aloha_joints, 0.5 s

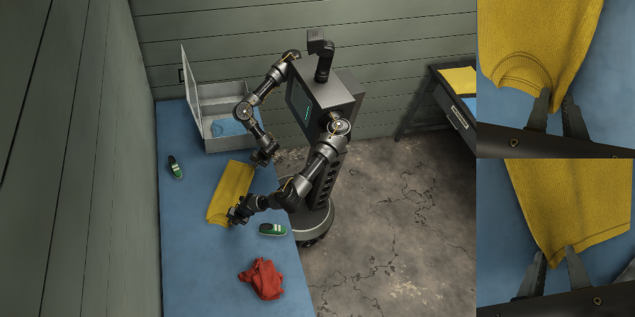R joints 70 -18 -133 95 -78 -31 161, 348 -40 30, 30 -23 -92, 74 -56 38, 26. L joints 74 35 -123 79 -25 -8 7, 582 273 30, 29 -22 -93, -75 55 -37, 17. Torso joints 838. Base. Camera 830 1129 1772, -19 -57 -80, -95 31 0
[1.297, 0.608, -2.154, 1.383, -0.430, -0.148, 0.122, 0.16, 1.225, -0.322, -2.322, 1.664, -1.361, -0.540, 2.817, 0.24, 0.838, 0.000, 0.000, 0.000]

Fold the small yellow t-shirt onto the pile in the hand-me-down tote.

[1.300, 0.613, -2.152, 1.395, -0.428, -0.159, 0.120, 0.37, 1.230, -0.322, -2.317, 1.671, -1.366, -0.536, 2.822, 0.37, 0.838, 0.000, 0.000, 0.000]
